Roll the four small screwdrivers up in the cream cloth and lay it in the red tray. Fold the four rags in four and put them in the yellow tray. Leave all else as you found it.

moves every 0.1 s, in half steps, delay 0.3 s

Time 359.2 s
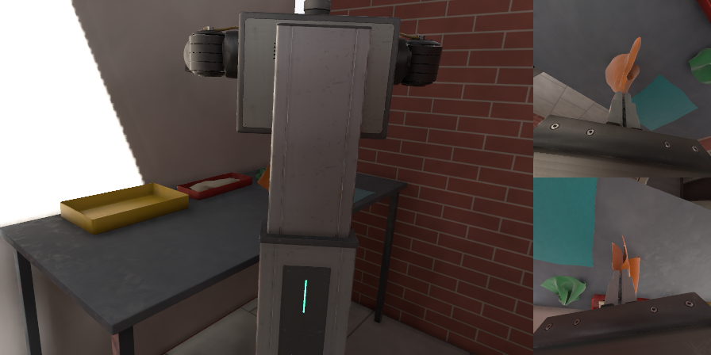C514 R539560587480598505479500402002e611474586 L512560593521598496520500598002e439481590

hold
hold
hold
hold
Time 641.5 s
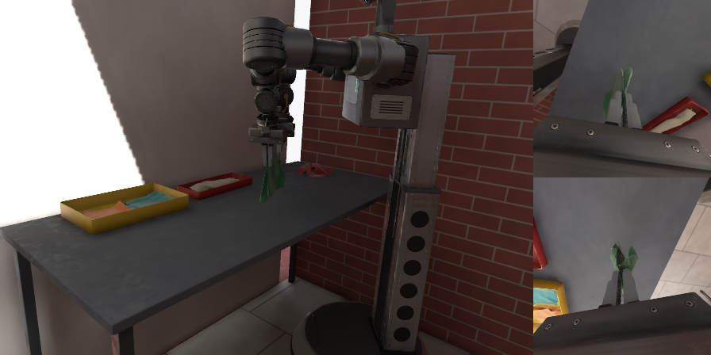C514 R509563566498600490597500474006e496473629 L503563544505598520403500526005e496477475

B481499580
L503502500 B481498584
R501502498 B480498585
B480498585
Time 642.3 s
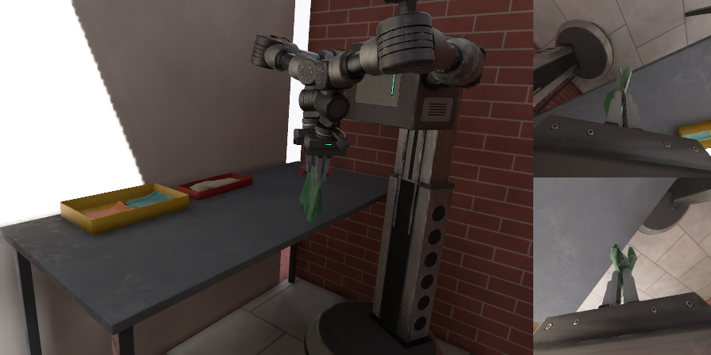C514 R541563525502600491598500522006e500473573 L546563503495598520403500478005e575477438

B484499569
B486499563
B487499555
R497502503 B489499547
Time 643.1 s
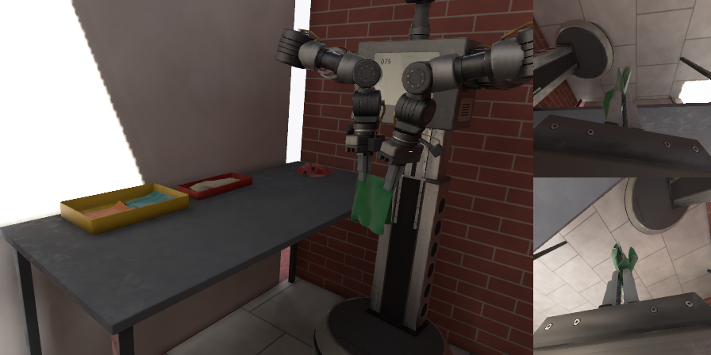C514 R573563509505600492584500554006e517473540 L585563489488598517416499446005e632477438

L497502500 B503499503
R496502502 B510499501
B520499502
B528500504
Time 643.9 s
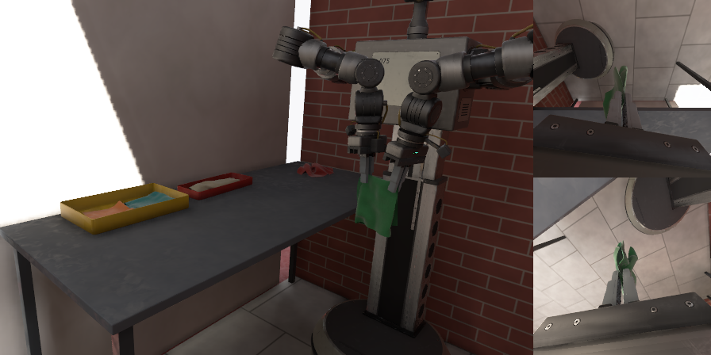C514 R569563500506599492582500557006e513473528 L582563481488598516418499442005e634477431

B563501505
B568501504
B571501502
B572501503
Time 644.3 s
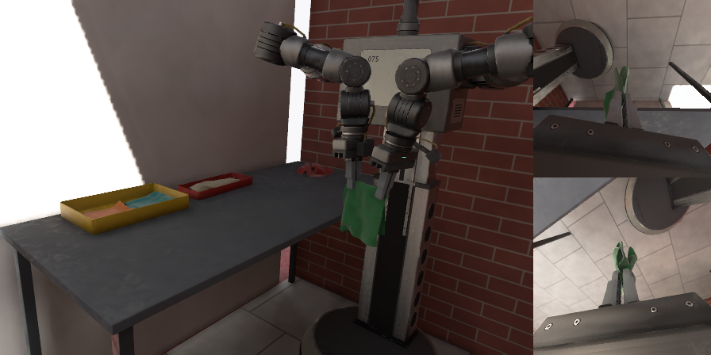C514 R556563485506599492582500558006e503473515 L570563466488598516419499442005e623477419

R500502500 B573501502
B574501501
B573501500
B572501499
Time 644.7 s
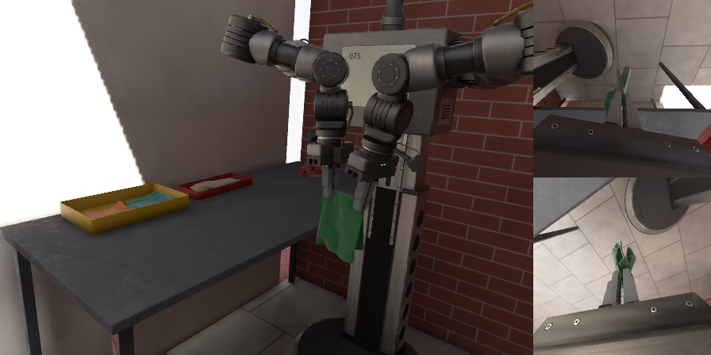C514 R537563461506600492581500558006e484473492 L550563443488598516419500442005e606477397

B567501499
B563500498
B558500498
B552500499
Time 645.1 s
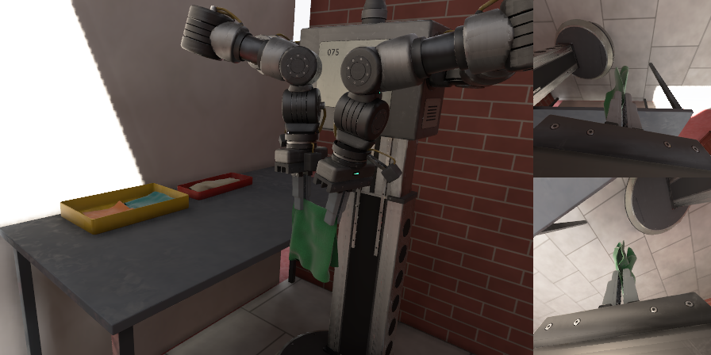C514 R518563439506600492581500558006e465473469 L531563420488598516419500441005e587477374

B545501501
B537500500
B528500499
B520500498
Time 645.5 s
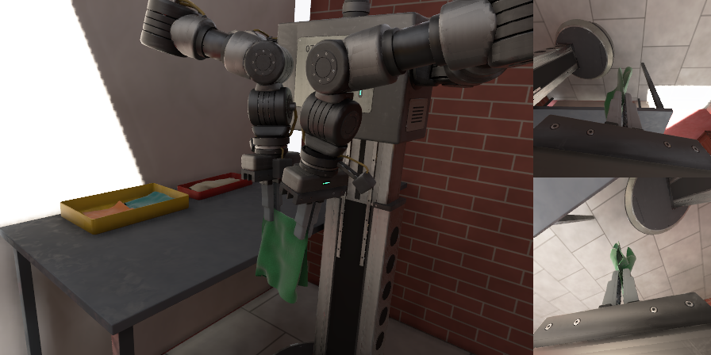C514 R503563421506600492581500558006e449473451 L516563402488598516419500442005e570477356

B510500500
B504500498
B502500493
B505500485
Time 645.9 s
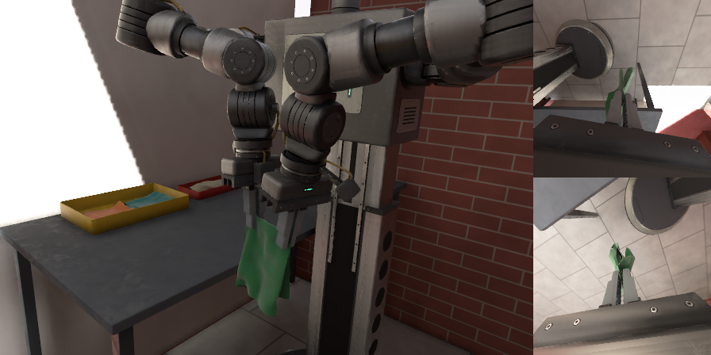C514 R496563412506600492581500558006e440473441 L509563394488598517419500442005e562477345

B508500476
L494504498501502498500 B511500467
B513500459
R496502502 L496502502 B516500452
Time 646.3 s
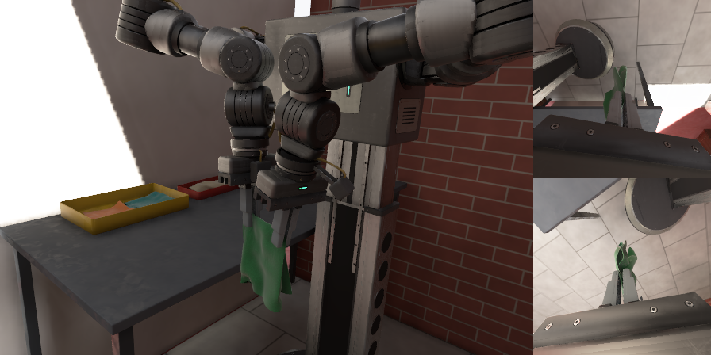C514 R493562414505600492583500555006e437473443 L505563395488598517417499445005e555477344

B518499446
B520499438
R497504500500502500500 B522499433
B524499428
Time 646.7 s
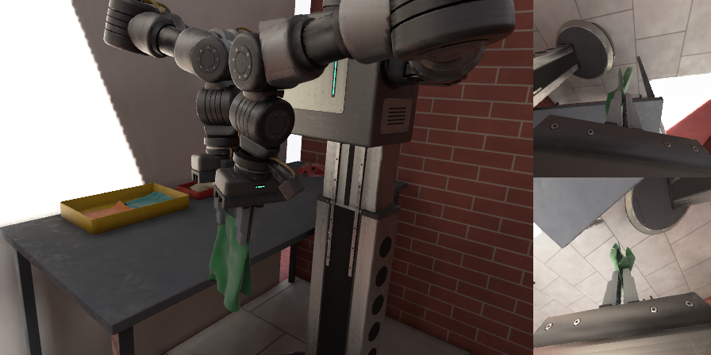C514 R480563417504600491589500546006e430473451 L490563396491598519411500455005e539477341

R499502502 B526498424
B527498418
B528498417
B528498416
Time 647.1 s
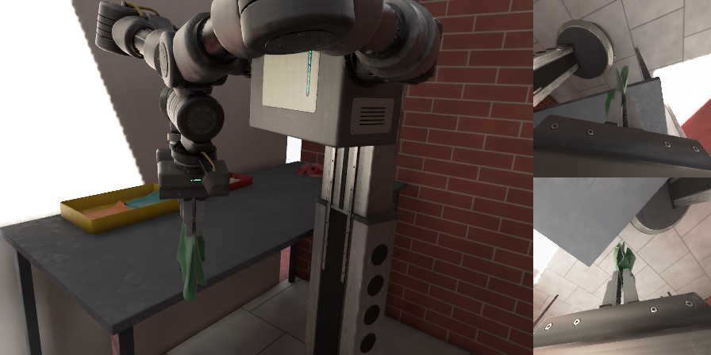C514 R460563425503600491596500527006e418473467 L466563403495598520404500473005e504477339

R500502503 B529498413
B530498410
L500502503 B530498411
B529497412
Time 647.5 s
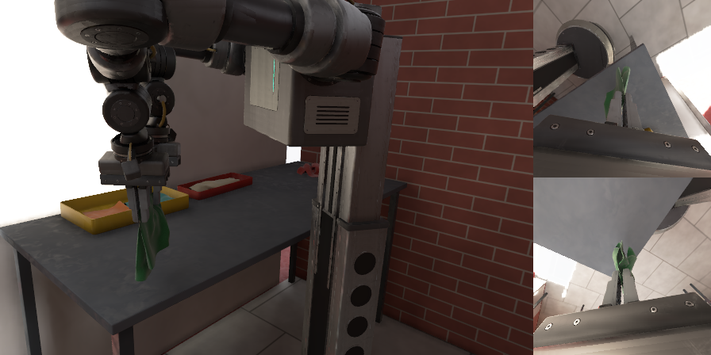C514 R438563441500600490600500503006e408473491 L438563418500598521400500497005e461477347

B528498415
B528498418
L503500500 B527498422
B525498423
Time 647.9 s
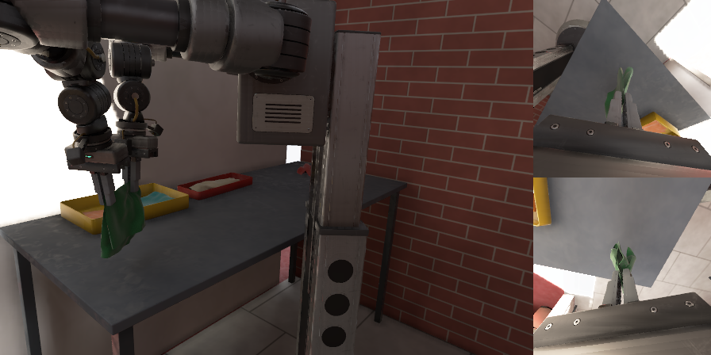C514 R419563463498600491597500477006e403473520 L414563441505598520403500522005e418477366

B523498430
B522498436
B520498442
R501502498 B517499450
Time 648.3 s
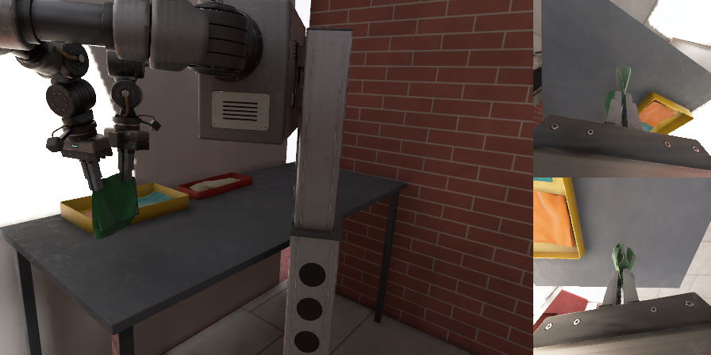C514 R408563485496600491590500456006e405473545 L398563465509598519410500543005e385477392

B515499457
B512499464
B510499471
R501500498 L501500498 B507499479
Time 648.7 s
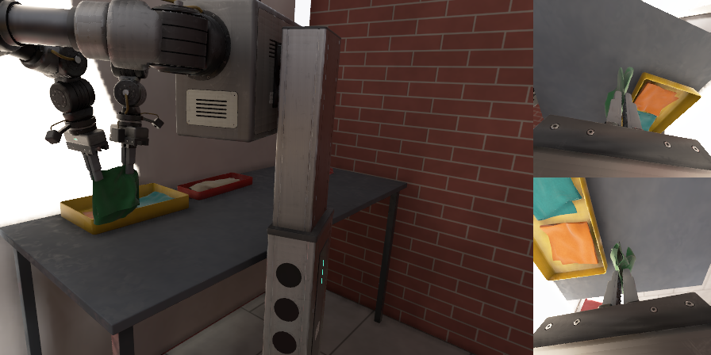C514 R404563503494600492582500442006e410473563 L390563485512598517418500557005e364477416

B504499488
R500500497 L501502496
hold
hold
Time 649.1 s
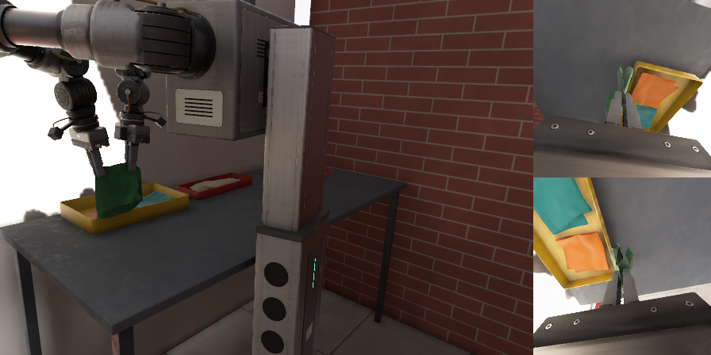C514 R402563512494600492577500436006e414473572 L388563494513598516423500564005e355477430

hold
hold
hold
hold
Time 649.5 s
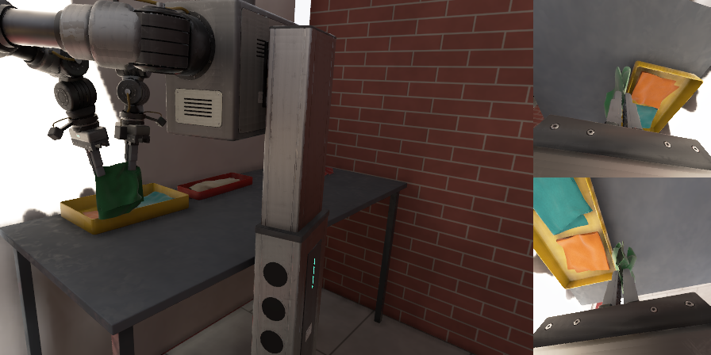C514 R402563511494600493577500436006e414473573 L388563494513598516423500564005e355477430

R501502498
hold
hold
B500500500
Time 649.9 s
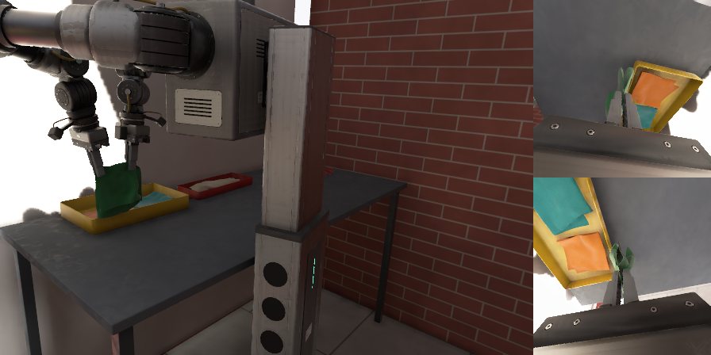C514 R402563512494600493577500436006e415473573 L388563494513598516423500564005e355477430

hold
hold
hold
hold
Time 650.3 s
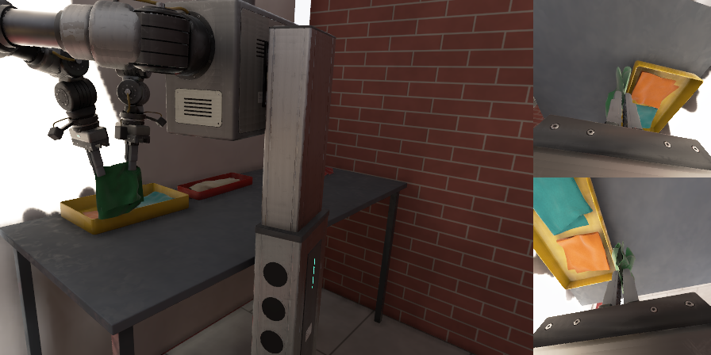C514 R402563511494600493577500436006e415473573 L388563494513598516423500564005e355477430

hold
hold
hold
hold
